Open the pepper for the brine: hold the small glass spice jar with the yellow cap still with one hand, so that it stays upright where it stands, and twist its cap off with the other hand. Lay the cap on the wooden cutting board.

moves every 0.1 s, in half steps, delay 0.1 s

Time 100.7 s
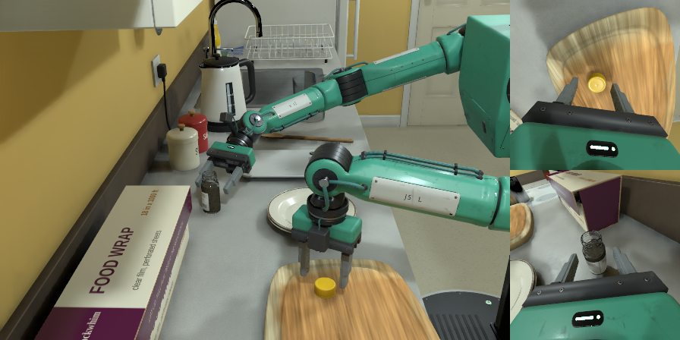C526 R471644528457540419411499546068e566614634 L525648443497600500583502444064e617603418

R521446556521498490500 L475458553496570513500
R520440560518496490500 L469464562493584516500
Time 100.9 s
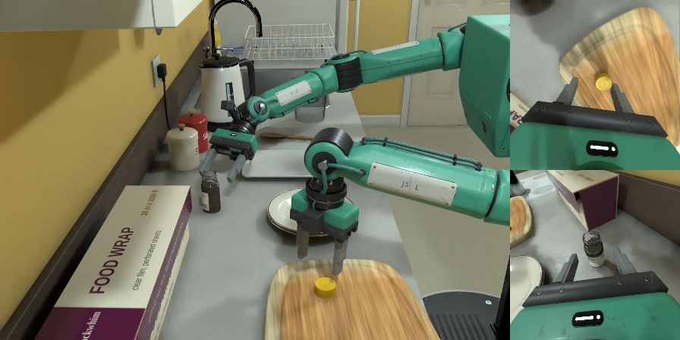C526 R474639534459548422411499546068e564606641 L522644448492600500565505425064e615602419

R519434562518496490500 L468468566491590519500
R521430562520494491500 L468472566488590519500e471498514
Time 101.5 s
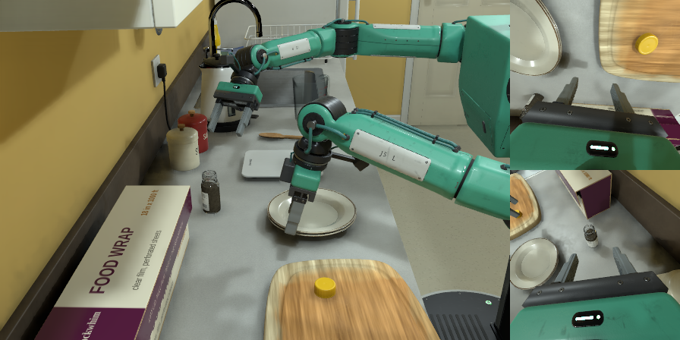C526 R479620552468566432409499542068e565587653 L512636468474597502475496403064e608603423

R509468528508496497500 L468484566474588522500
R507484513504498498500 L469486567469586521500e467498521
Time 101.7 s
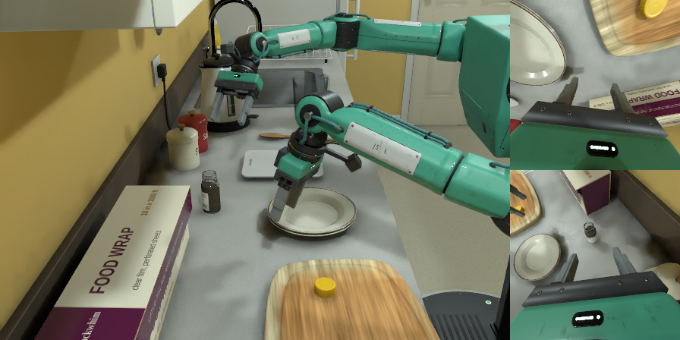C526 R480615556471569434408499540068e566582655 L507634477466594504439481423064e603604426

R504494504 L468490566467586521500
L466492567464586524500
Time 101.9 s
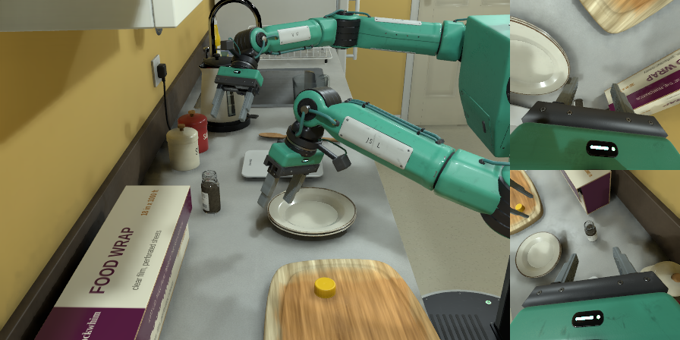C526 R480614557471570435408500540068e566581656 L503633484460592504420467450064e599603428

L468496569461584524500
L468498566458580524500
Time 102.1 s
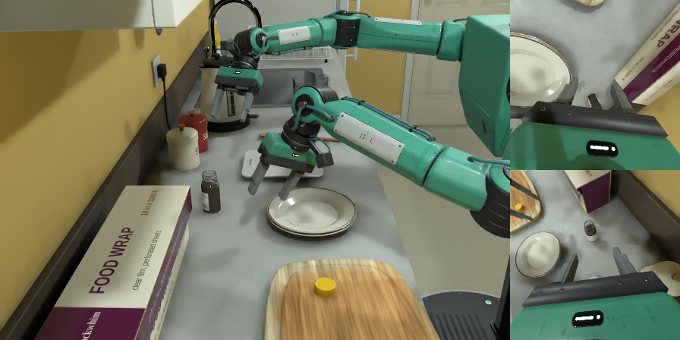C526 R480615557471570435408500540068e566581656 L501633490455589505413457475064e598603429

L466500567455578524500
L468502569454576522500e465498528
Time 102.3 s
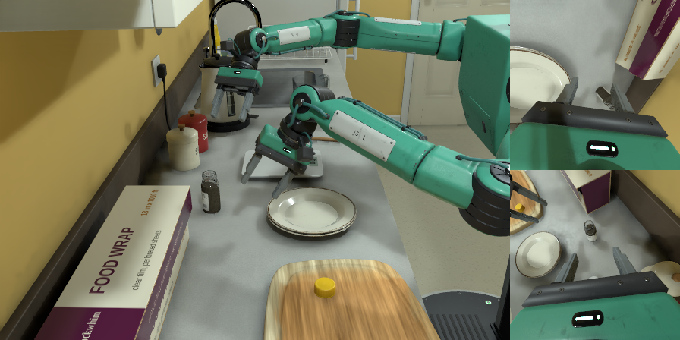C526 R480615557471570435408500540068e566581656 L497633497449586506415448510064e594604432

L469504567450576521500e464494529
L468508566447576524500e464498532
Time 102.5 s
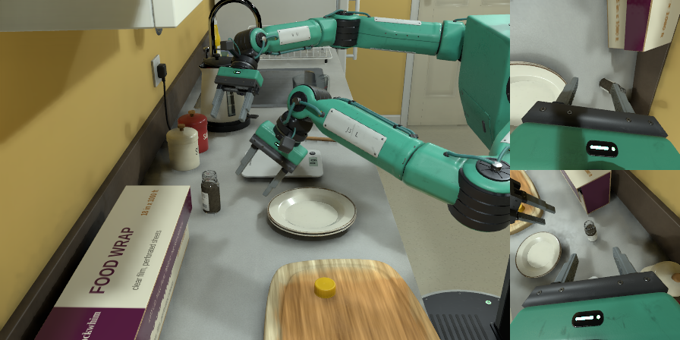C526 R480615557471570435408500540068e566581655 L492634507442581507432447551064e589603437

L468510566446572526500e464502535
L469510564444568524500e466498533
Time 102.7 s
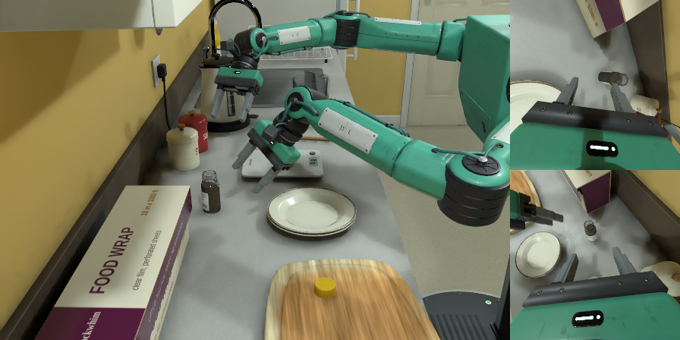C526 R480615557471570434408500540068e566581655 L488635514436577508455455577064e585603440

L475510559450560521500e468494531
L480506547459546517500
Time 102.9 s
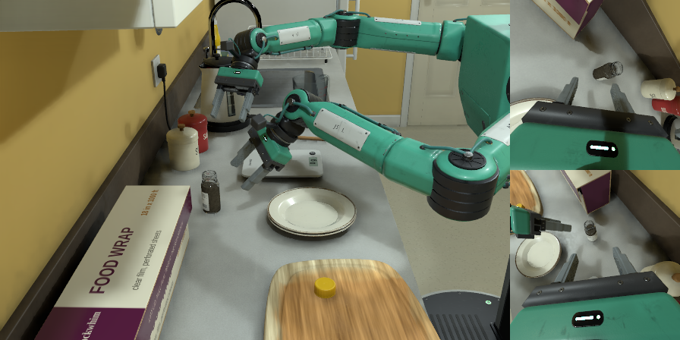C526 R480615557471570435408500540068e566581655 L486636519433574508473466590064e583603442

L487504534471532514500
L493500519485518507500
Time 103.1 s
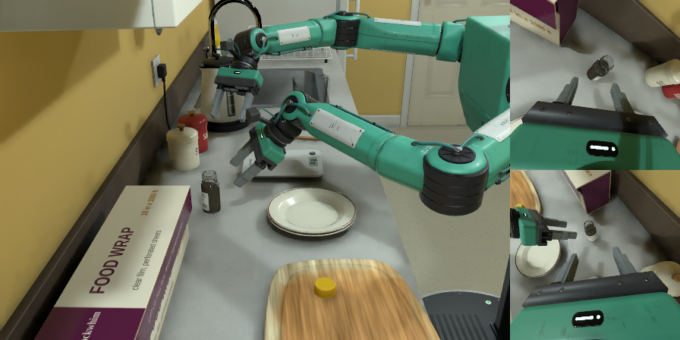C526 R480615557471570434408500540068e566582655 L483637524429570509493480598064e580602445

L500498508494508503500
hold
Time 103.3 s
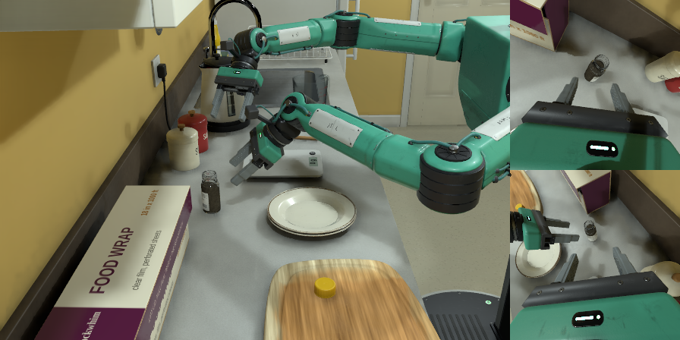C526 R480615557471570434408500540068e566582655 L483637525429570510496482598064e580602446

hold
L501498501
hold
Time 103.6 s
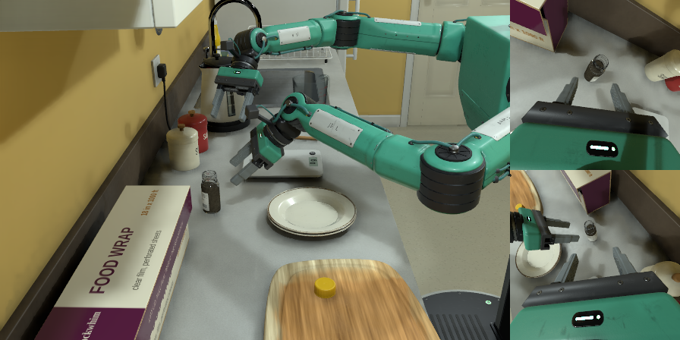C526 R480615557471570434408500540068e566582655 L483638525429569510496482598064e580602446

R501498501
R501500501
hold
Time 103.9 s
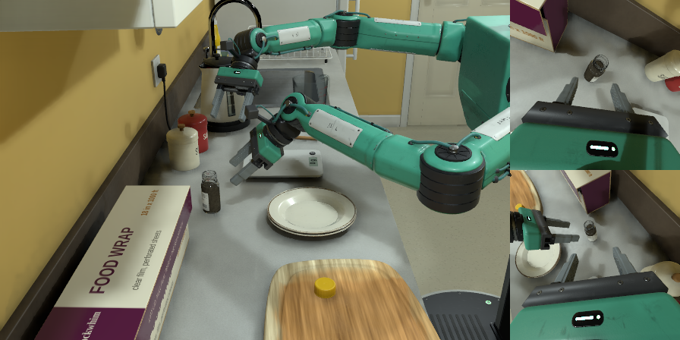C526 R480615557471570434408500540068e566582655 L483638525429569510496482598064e580602446

hold
hold
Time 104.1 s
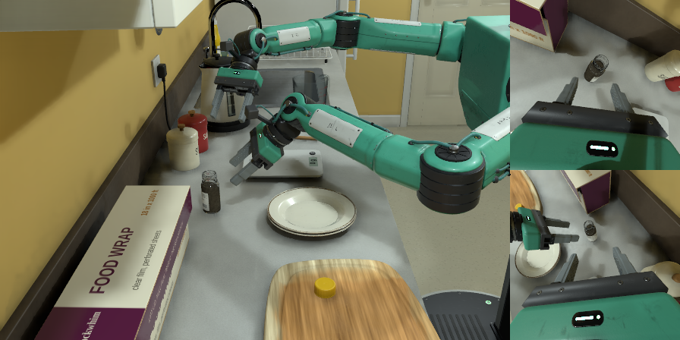C526 R480615557471570434408500540068e566582655 L483638525429570510496482598064e580602446

L497502503496502502500
L487510505492506503500
L476518505487512507500
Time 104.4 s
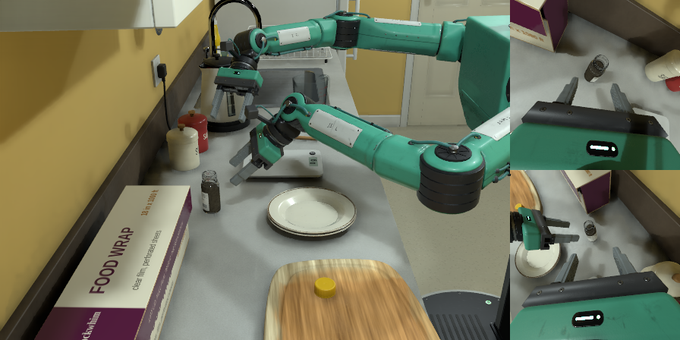C526 R480615557471570434408500540068e566582655 L482638525428569510498484599064e579602446

L466524504482516510500
L462526505482516510500
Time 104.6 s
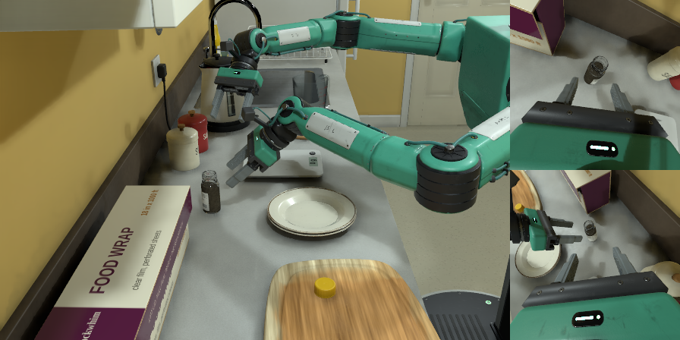C526 R480615557471570434408500540068e566582655 L479641526427567510503490599064e578603448

L462526508485514507500
L465528505489508506500
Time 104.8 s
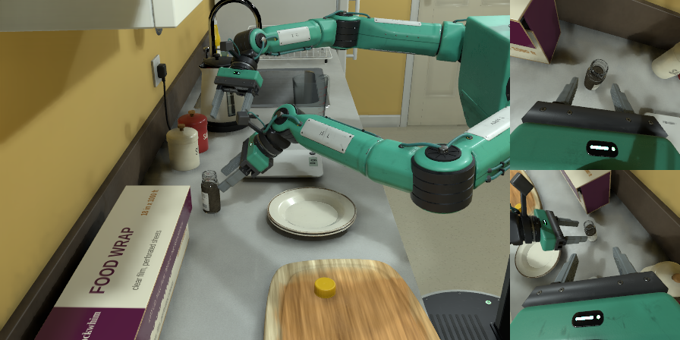C526 R480615557471570435408500540068e566582655 L474644526425566510510496599064e576604450

L468528505496504504500
L472522504499502501500
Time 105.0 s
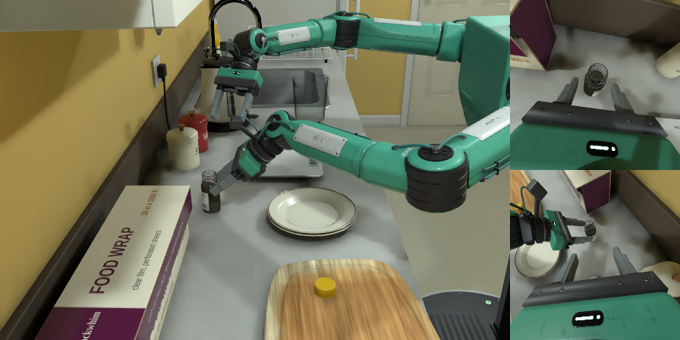C526 R480615557471570434408500540068e566582655 L470648527424565509512500599064e575606453

R503498500 L479516505
L487508505
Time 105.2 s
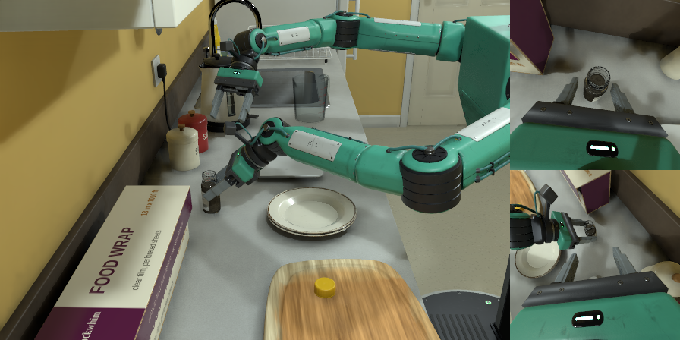C526 R480615557471570435408500540068e566582655 L467650527424564510513500599064e573606455

L494502503
L500498503
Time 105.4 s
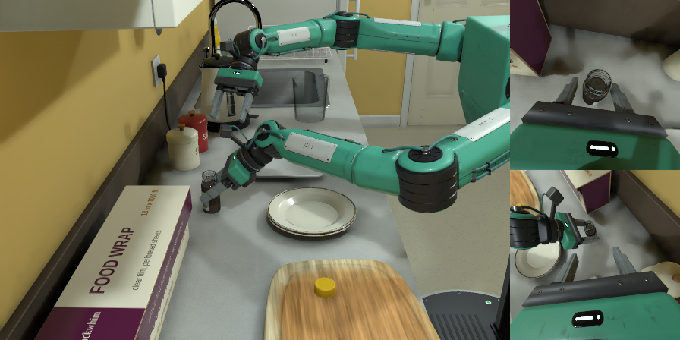C526 R480615556471570434408500540068e566582655 L466652527424564510513500599064e573607455

hold
hold
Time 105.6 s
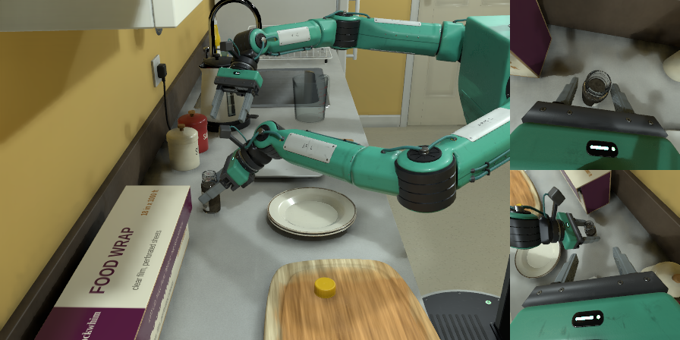C526 R480615556471570434408500540068e566582655 L465652527424564510513500599064e573607455

hold
hold
L501498501
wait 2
L501496501500500500460
L501496501500500500460
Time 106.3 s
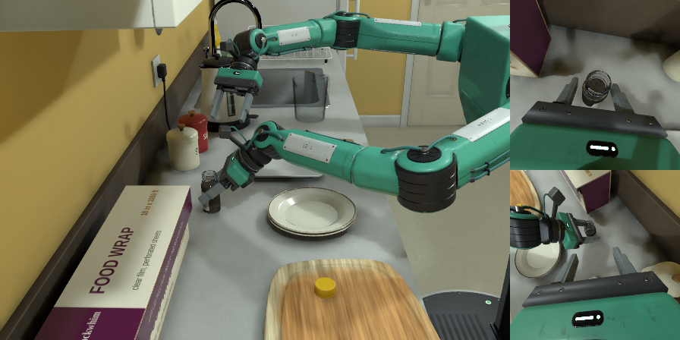C526 R480615556471570434408500540068e566582655 L465652527424564510513500599058e573607456

L501496501500500500460
L503498503500500500460
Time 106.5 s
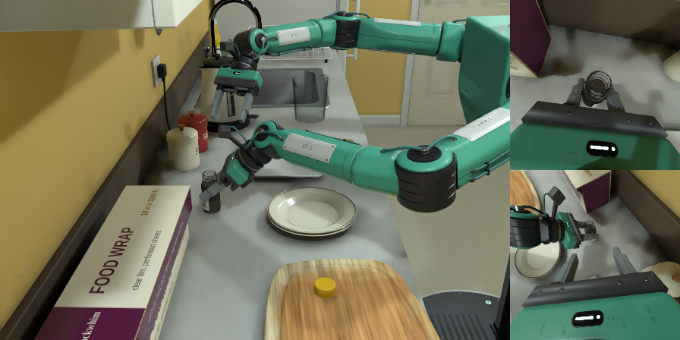C526 R480615556471570434408500540068e566582655 L465652527424564510513500599041e573607456

L501496501
L500492500
L494488497499498501500
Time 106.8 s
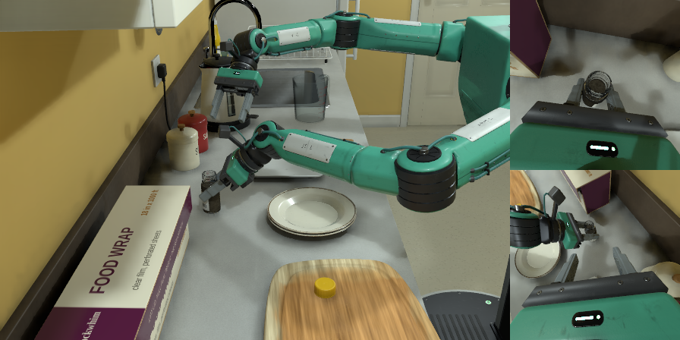C526 R480615556471570434408500540068e566582655 L465651527424565510513500599041e573607456

L481484493500492500500
L469482490500486500500
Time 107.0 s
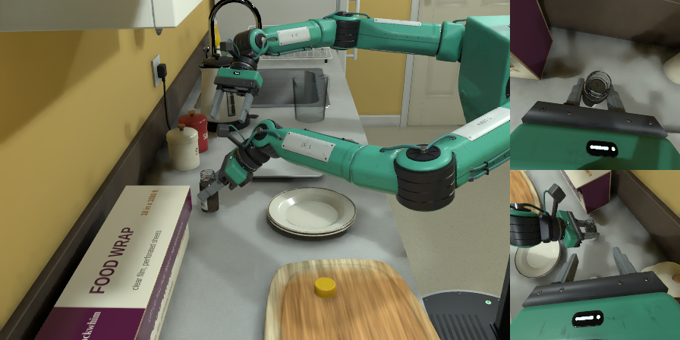C526 R480615556471570435408500540068e566582655 L464651527424564508512501599041e572606456

L457486484500476500500
L448492479500468500500
